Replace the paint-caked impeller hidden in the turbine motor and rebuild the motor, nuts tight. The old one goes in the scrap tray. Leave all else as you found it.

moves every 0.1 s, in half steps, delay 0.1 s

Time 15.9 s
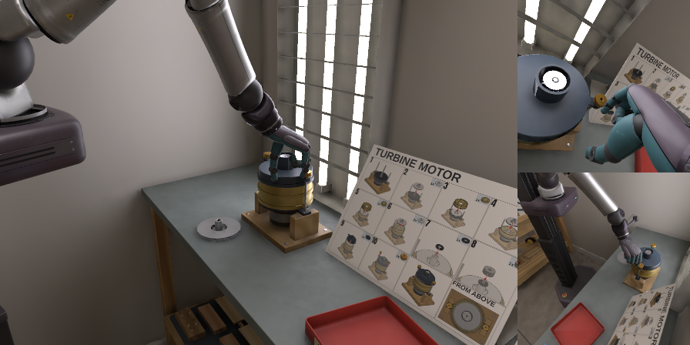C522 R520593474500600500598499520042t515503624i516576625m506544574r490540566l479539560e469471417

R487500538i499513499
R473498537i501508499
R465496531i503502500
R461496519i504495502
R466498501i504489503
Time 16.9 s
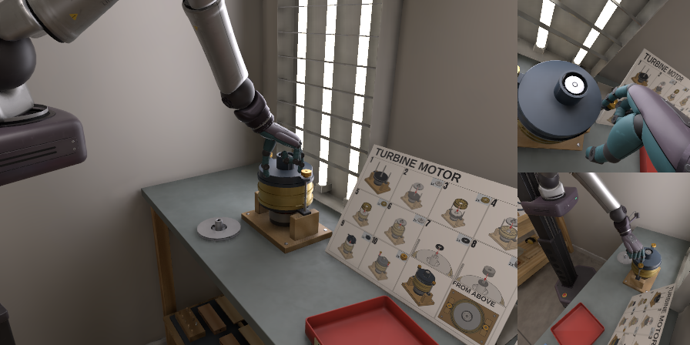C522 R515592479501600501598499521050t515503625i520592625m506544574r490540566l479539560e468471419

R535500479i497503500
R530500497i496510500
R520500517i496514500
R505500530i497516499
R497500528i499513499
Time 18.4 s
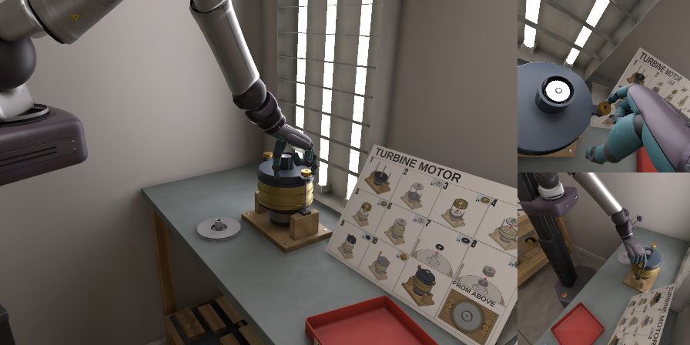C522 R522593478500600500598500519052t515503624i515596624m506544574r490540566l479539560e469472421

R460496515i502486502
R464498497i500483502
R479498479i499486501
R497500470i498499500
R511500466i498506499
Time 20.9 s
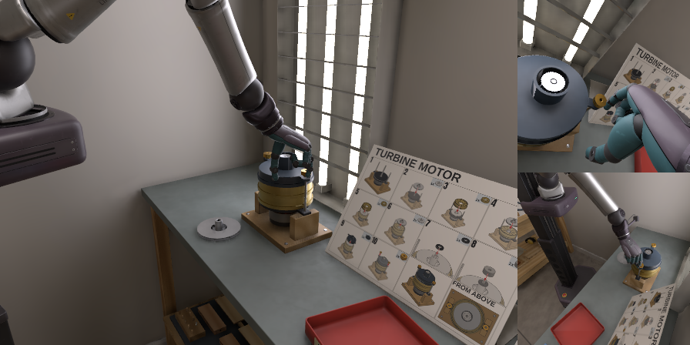C522 R521592474500600500598500519048t515503625i514589625m506544574r490540566l479539560e468471418

R507498526
R515498520i502499500
R518498511i501496500
Ri500496500
Ri500497501
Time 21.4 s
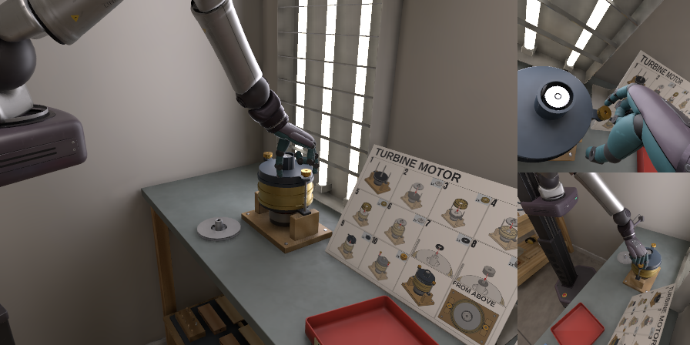C522 R524592479500600500598500519051t515503624i515594625m506544574r490540566l479539560e469472422

hold
R498498500
Ri500499500
R502502500t501504497i500493491
R508508500t501510490i500489484
R516514500t501512483i501490483
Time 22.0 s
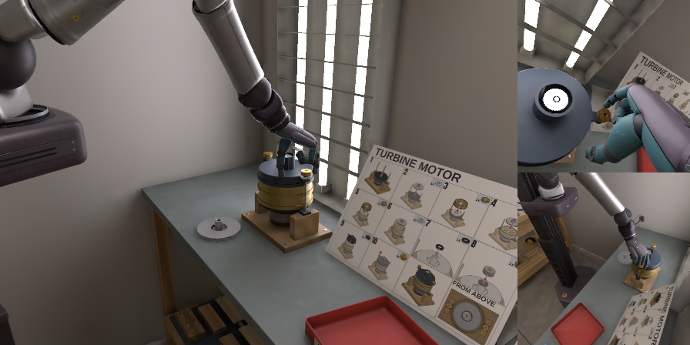C522 R525592479500600500598500519047t515504624i515588624m506544574r490540566l479539560e469473422

R520518501i500497496
R520518501t500505495i500499501
R518518501t500510500i502488495m500500498r500500498l500500498
R514512500t500501499i501497495m500499500r500499500l501500500
Rt500500496i500499496m500500501
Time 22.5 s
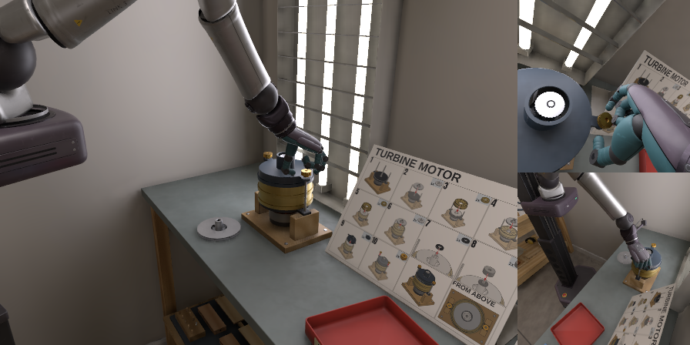C522 R529596479500600500598500519027t516518610i516577611m506544574r490540566l479539559e471477423

Rt500496497m500500501r500500501l500500501
Rt499500500i500496499
R498498498t500500499i500500501
Rt500500499
Rt501505499i500496501
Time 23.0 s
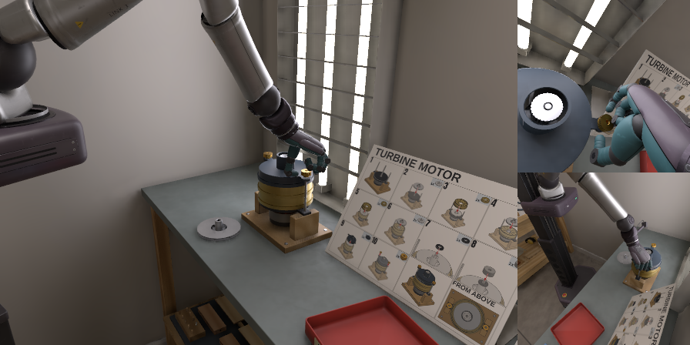C522 R530597480500600500598500519025t516519607i517573607m506544574r490540566l478539560e471478424

Rt501504500
hold
Rt501502500i501495500
Rt500501500i501495500
Rt500503500i501495500
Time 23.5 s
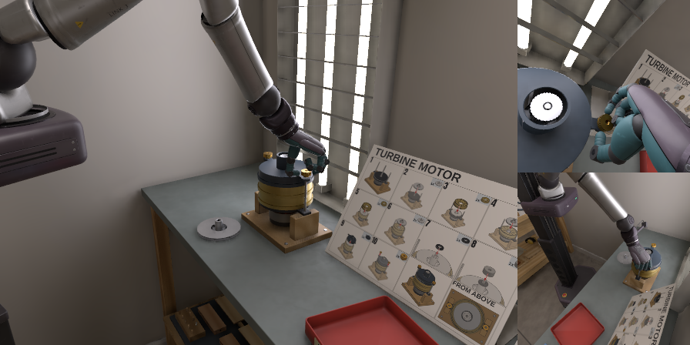C522 R530597479500600500598500519018t517523606i517568608m506544574r490540566l478539560e471478424

Rt500504500i500495500
Rt500504500i500495500
Rt501504500i500500499
Rt500500499i500498498
Rt500503498i501495497m500500498r500500498l501500498
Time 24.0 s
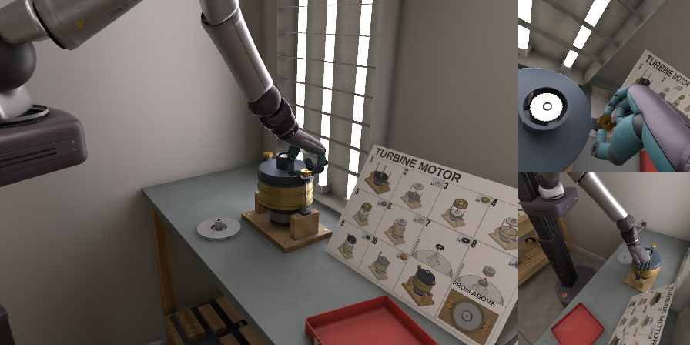C522 R530597479500600500598500519012t517526607i518563609m506544574r490540566l478539560e471478424

Rt500504498i501492497m500500497r500500497
R498496498500498500500m500500497l501501497
R498486498500486500500t500505498i501492497m500500497r500500497
R498474498500476500500m500500497r500500497l501500497
R494460494500478500500m500500497l500500498
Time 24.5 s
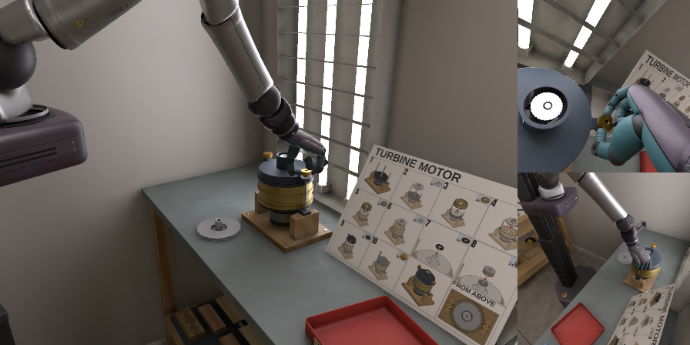C522 R530597479500600500598500521011t518528606i518563608m506544571r490540563l479540557e471477423

R488454486500490500500m500500497r500500497l500500498e483462479
R473464463500502500500m500500497l500500498e483464467
R458488437500508500500e490474450
R445520412500510500500m500500497r500501497l500501498e500496432
R437542400500512500500e509514418
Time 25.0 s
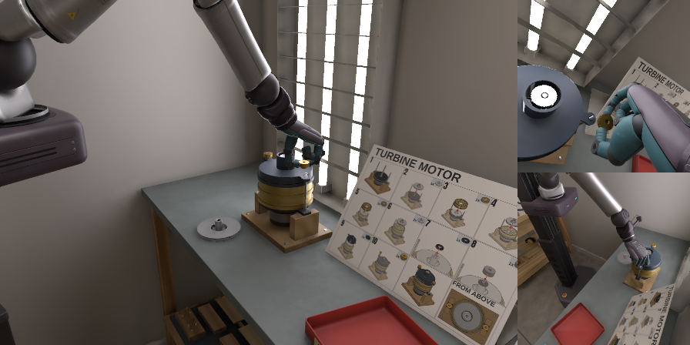C522 R527590474500600500596500528010t518529606i518563608m506544566r490540559l479540553e468470417

R435560398500514500500e515534412
R435568402502514500500m500501498r500501499l500501499e517548410
R437576404502514500500e517560412
R439578406500514500500e515568414
R439582408500514500500r499501499
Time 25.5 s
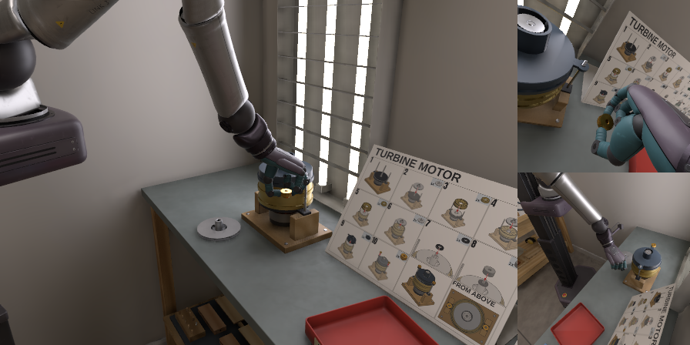C522 R515600456500600500598500520010t518529606i518563608m506544563r490541557l478541552e471477399

R441586412500514500500
R443590414500514500500
R445594416500514500500e500596426
R446600420500514500500e496604430
R450604426500514500500e492610436
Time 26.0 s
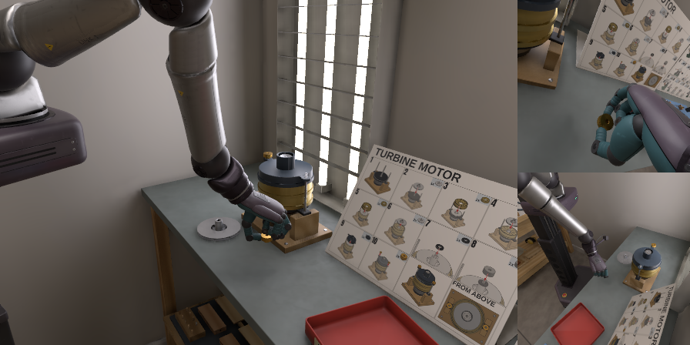C522 R503620435500600500600500509010t518529606i518563608m506545562r490542556l478542551e472494383

R460602441500514500500
R469594457500512500500
R481576475
R488554490
R496530496
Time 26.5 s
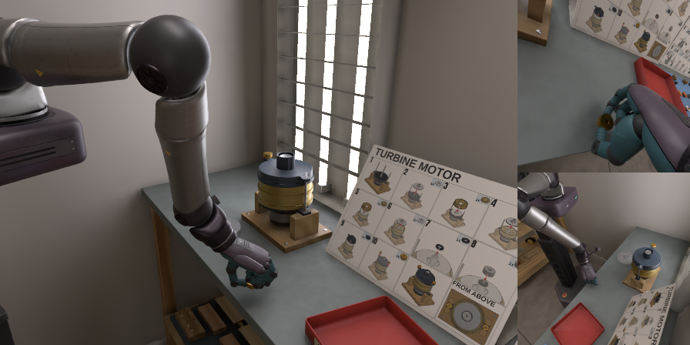C522 R495639424500600501600500500010t518529606i518563608m506545562r490542556l478542551e471514374

hold
R498502500
hold
hold
Rt499502499i501496498
R498498500t500499500i500499500
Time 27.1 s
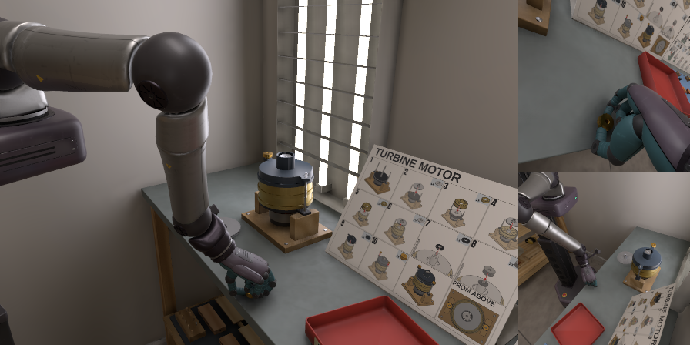C522 R495645423500600500600500499010t518529606i518564608m506545562r490542556l478542551e471518374

R498496500t500498500i500502500
R500492500t500495501i500504500
R498474500t499491500i499511499m500499503r500499502l500499502e496482492
R498450502t497483508i497522509m500499507r501497503l500499504
R500420514500496500500t498482515i498522517m500498507r500499506l500499503
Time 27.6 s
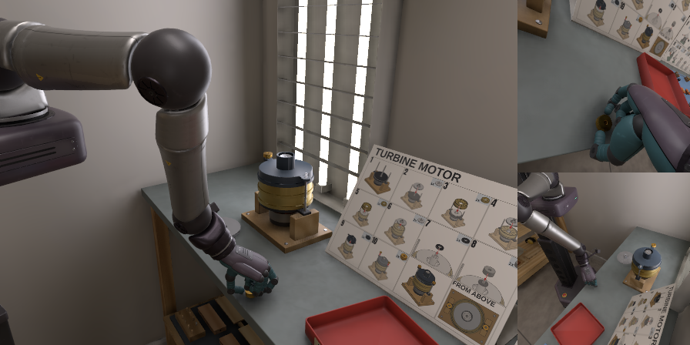C522 R495643423500600500600500499018t518524607i517569608m506544563r490542557l478541552e471517374

R501398532500492500500t499485516m500499507l501498503
R504388554500488500500t500491510m500500505r500499503l501498503e503396534
R504388572500486500500m500501504r500500502l501499503e503398546
R505394588500486500500r500500502e502406556
R505400596500486500500r500500502l500500502
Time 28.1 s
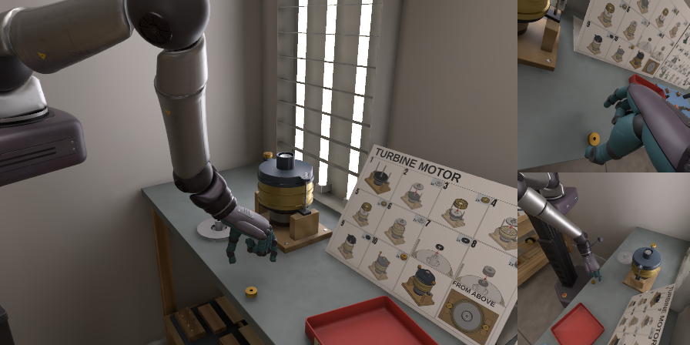C522 R496622432500600500600500506049t516503625i515591625m506543573r490540563l479539557e471498378

R507408602500486500500t499500500r500500502
R507412606500484500500r500500502l500500502
R507416610500484500500e491426582
R506418614500484500500e488432580
R508420614500486500500e486438580
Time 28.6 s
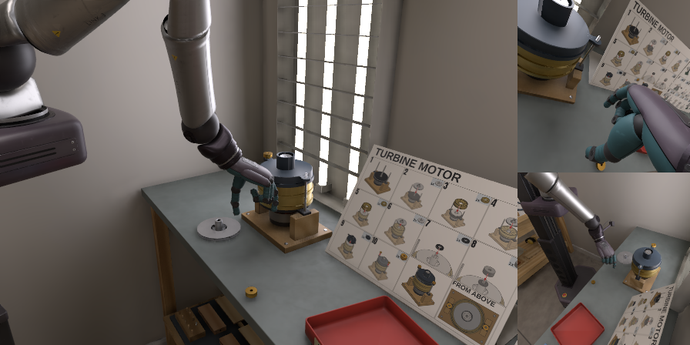C522 R498603454500600500599500517049t515503625i515591625m506544574r490540566l478539560e471481394

R508424616500486500500e484444580
R508428618500486500500e482452577
R506432620500486500500
R508434622502486500500
R508438624502484500500
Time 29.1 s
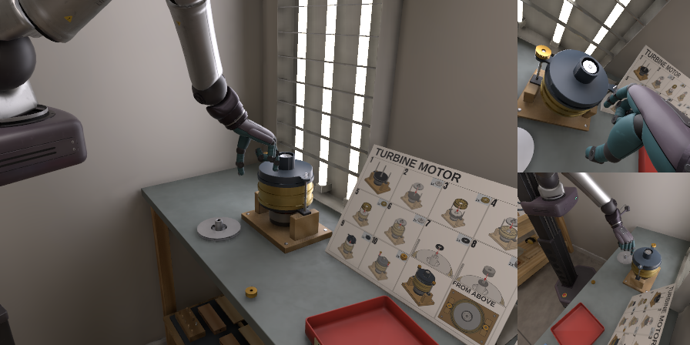C522 R500588479500600500596500526049t515503625i515591625m506544574r490540566l478539560e468469410

R510446626500484500500e492494568
R510454628500486500500
R510470628500486500500
R508488622502486500500
R505516598502488498500
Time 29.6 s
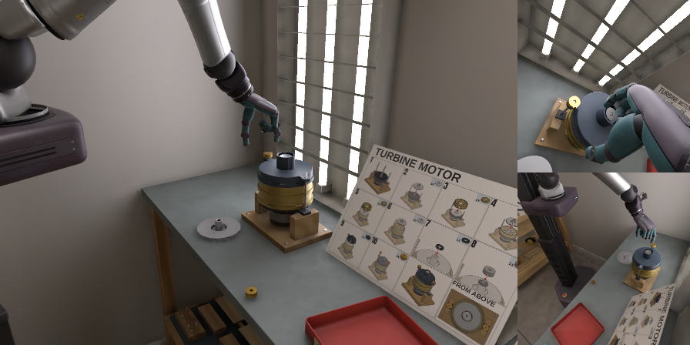C522 R502579503500600500593500536049t515503625i515591625m506544574r490540566l478539560e466468425

R504538566500490498500
R501536534
hold
hold
R500500498502500500500
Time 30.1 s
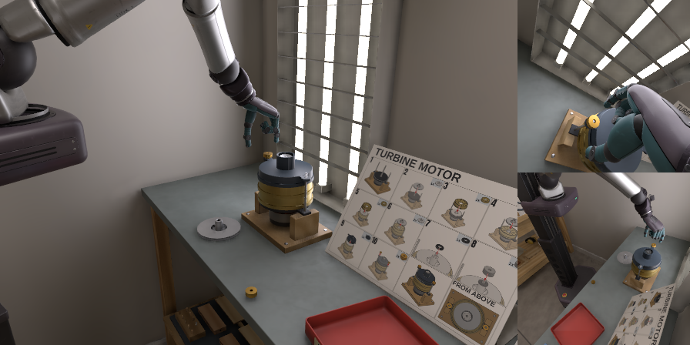C522 R503584517500600500591500542049t515503625i515591625m506544574r490540566l478539560e468475435

hold
hold
hold
R498514498
R496528498
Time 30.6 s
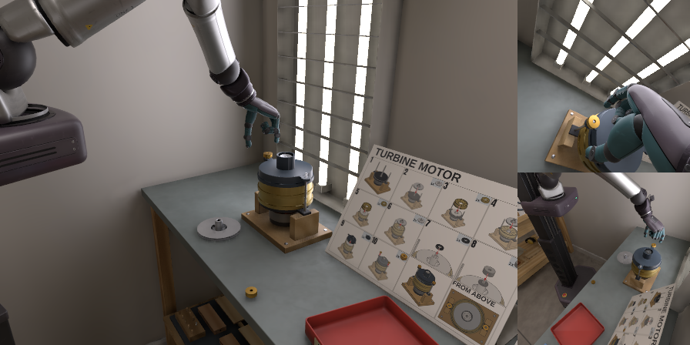C522 R503584517500600500591500542049t515503625i515591625m506544574r490540566l478539560e468476435

R496540498e512530508
R498540498e512530508
R498534498e512530506
R496528496
R490518494
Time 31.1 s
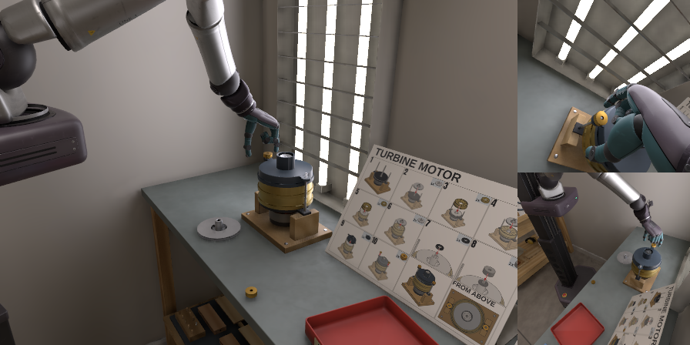C522 R503592517500600500591500542049t515503625i515591625m506544574r490540566l478539560e470481436

R482508489
R478502487
R476498487
R472498495i500499500
R466500505
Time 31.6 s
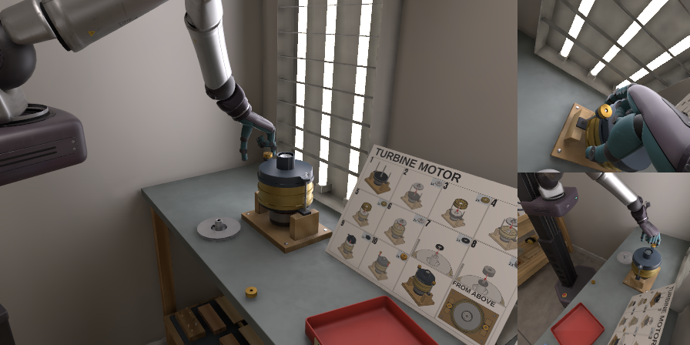C522 R500593515500600500591500542050t515503625i515594625m506544574r490540566l478539560e470481436

R460498509i500492501
R458498503i500489502
R466498489i500485502
R483500475i499483502
R505500466i498487501
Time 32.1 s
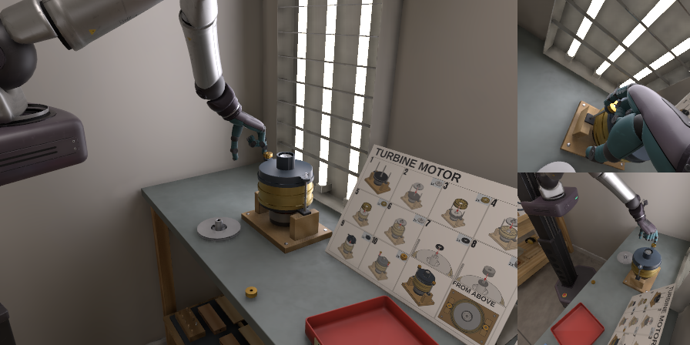C522 R493593516500600501591500542049t515503625i516591626m506544574r490540566l478539560e469480438

R521500467
R531498473i499502500
R535498481i499507500
R534498495i499511499e506508490
R528498509i499514499
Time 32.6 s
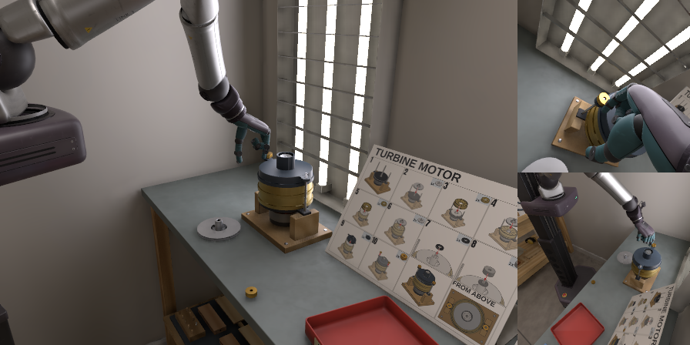C522 R497593510500600500591500542043t515503625i515578626m506544574r490540566l478539560e470479434

R511500522i500516499
R495498532i501513499
R477498531i502507499
R465496527i502502499
R460498515i502497500
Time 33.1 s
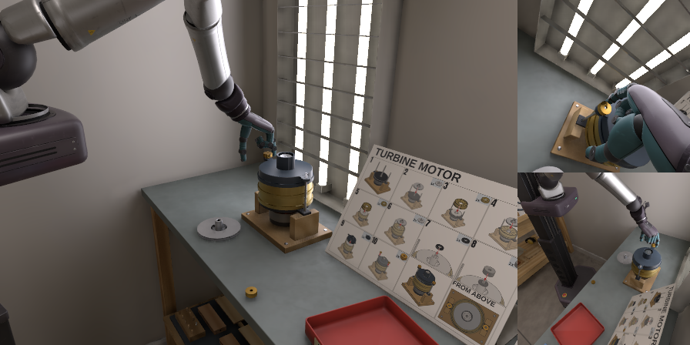C522 R499593515500600500591500541053t515503625i514599624m506544574r490540566l478539560e470480436

R462498503i501493501
R470498489i501489502
R485498478i500486502
R503498466i499486502
R519500463i498489501
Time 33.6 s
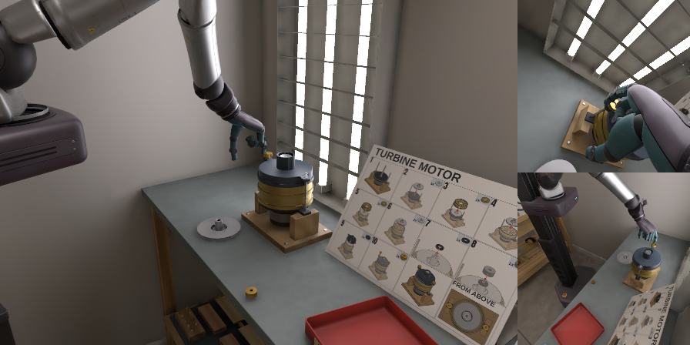C522 R493593515500600501591500542050t515503625i518593625m506544574r490540566l478539560e469479438

R533500465i498494501e509502474
R541502473i497500500
R540500489i496506500
R532502503i496511500
R515500518i497516500
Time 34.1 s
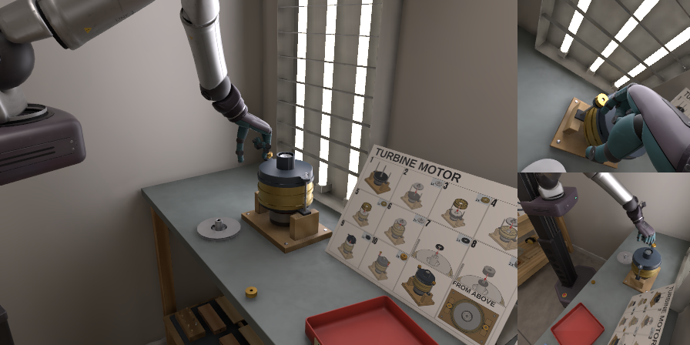C522 R498593510500600501591500542041t515503625i515576626m506544574r490540566l478539560e470479433

R497500530i499517499
R479498531i500513498
R465498529i502507499
R459496519i503501500
R460498507i504495501
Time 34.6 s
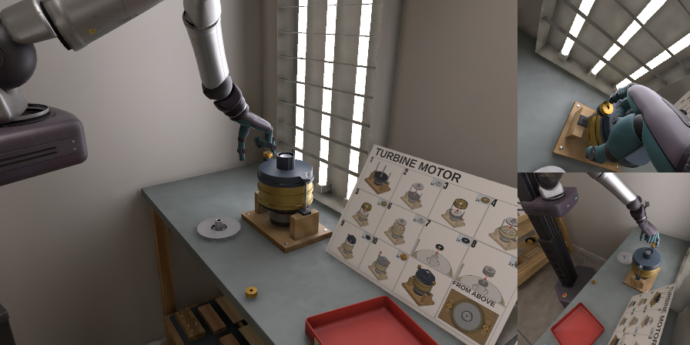C522 R498593515500600500591500541054t515503625i512602623m506544574r490540566l478539560e470480437

R468498491i504489502
R481498477i502486503
R501498466i500485503
R519500463i499487502e507498474
R533500465i498491501e509502474
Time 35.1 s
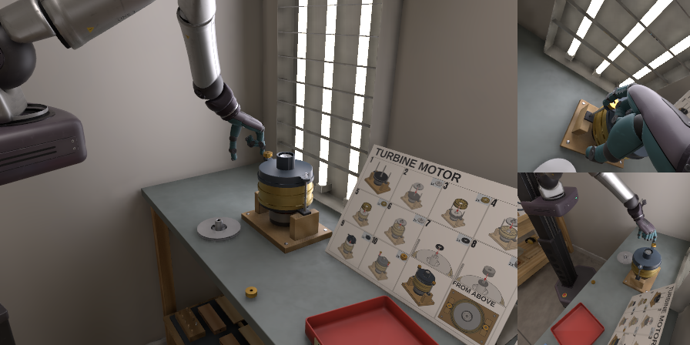C522 R493593515500600501590500543049t515503625i519591626m506544574r490540566l478539560e469478437

R543500471i497497500
R540500489i497504499
R532502503i496511499
R515502518i496516499
R499500530i497521499
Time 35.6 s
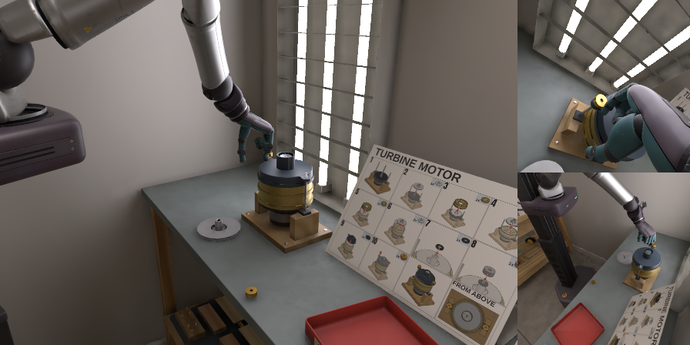C522 R499593510500600500591500542041t515503625i515575625m506544574r490540566l478539560e470479433

R481500535i499519499
R465498535i501512499
R457496521i503504500
R460496507i504497501
R470496489i503491502
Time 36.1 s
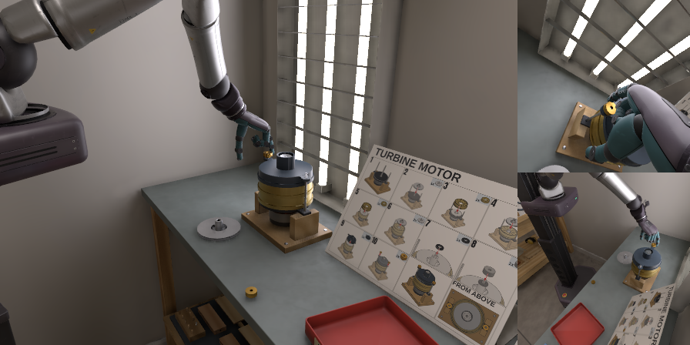C522 R496593516500600500591500541056t515503625i513604622m506544574r490540566l478539560e469480438

R485498478i501487503
R501500466i500486503
R519500463i498487502e507500472
R533502463i498487501
R543504467i495490500
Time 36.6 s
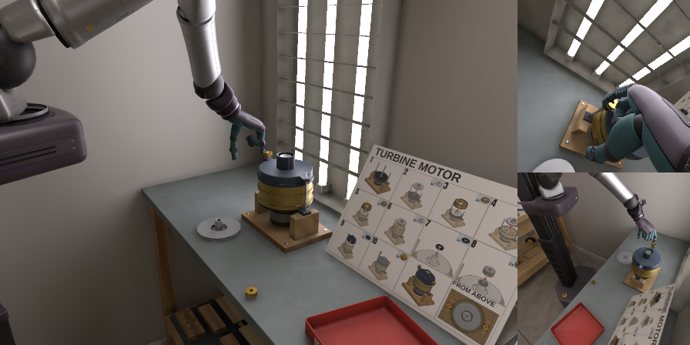C522 R493592514500600502590499544049t515503625i521592626m506544574r490540566l478539560e469478436

R545506477i494495499
R538502495i494506500
R520502515i495515500
R503502528i495520500
R483502536i497523499
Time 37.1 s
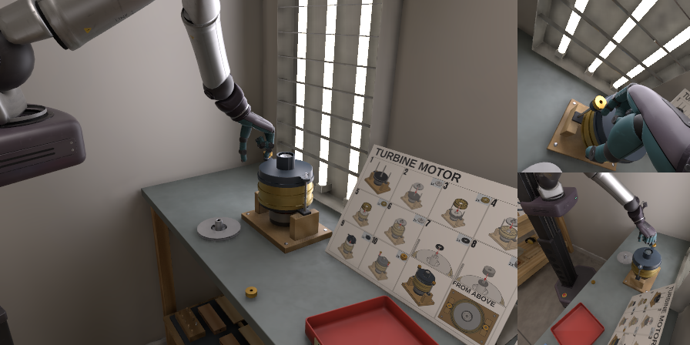C522 R500592511500600500591500541041t515503625i514575625m506544574r490540566l478539560e470479434

R467500537i498521498
R455500527i500509498
R456498509i502500500
R468496489i503493502
R483496475i503488503
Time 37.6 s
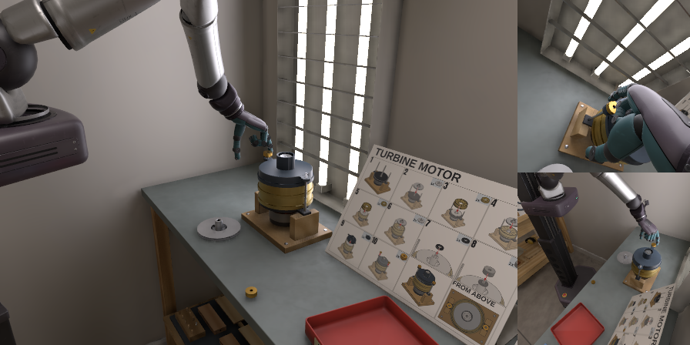C522 R494593517500600501591500541056t515503625i513606622m506544574r490540566l478539560e469479439

R501498466i501485504e507496478
R519500461i499484503e509498472
R533500463i498485502e509502474
R543504467i495488501
R545506477i493492500
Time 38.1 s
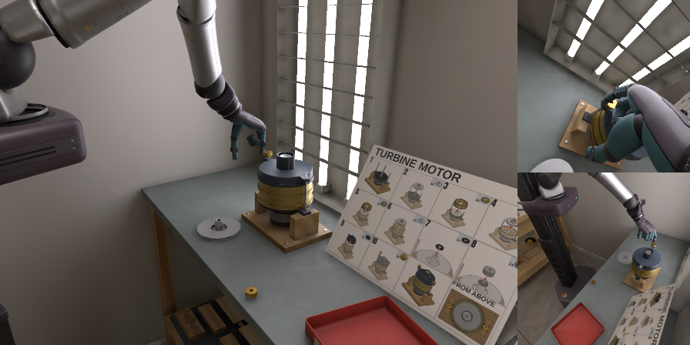C522 R494592514500600502589499545048t515503625i523589626m506544574r490540566l478539560e469478435

R543506485i491497499
R526504505i493510499
R507502522i493518500
R493502528i496520499
R489500520i498513498
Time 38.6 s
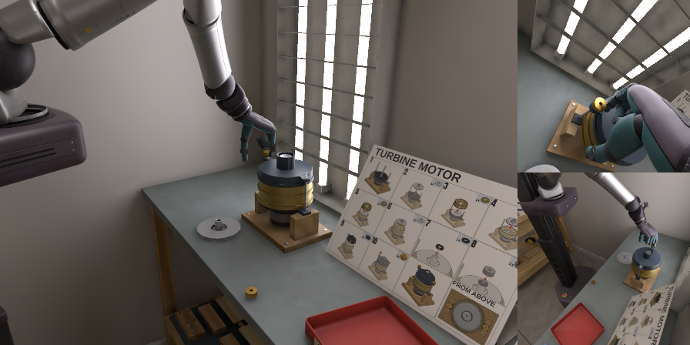C522 R501592512500600501591500541047t515504625i512587625m506544574r490540566l478539560e470479434

hold
Ri501500500
Ri501497501
Ri502495502
R494500502i503493502
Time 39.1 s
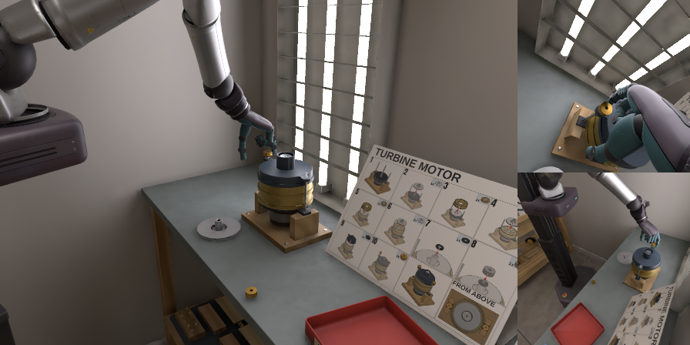C522 R499592515500600500591500542052t515503625i512597624m506544574r490540566l478539560e469479436

R482500507i503492502
R470500513i503491502
R460500509i502489502
R462500499i501486502
R477498483i499487501
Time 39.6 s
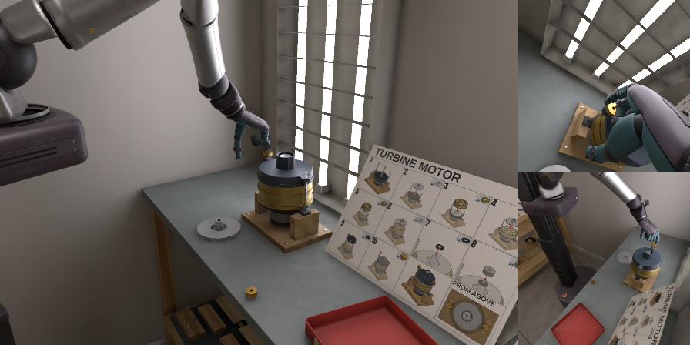C522 R496592517500600501591500542052t515503625i517596625m506544574r490540566l478539560e469479438

R493498474i499495500
R509500470i499503499
R521500469i499506499e509500474
R531498475
R539500481i499510499
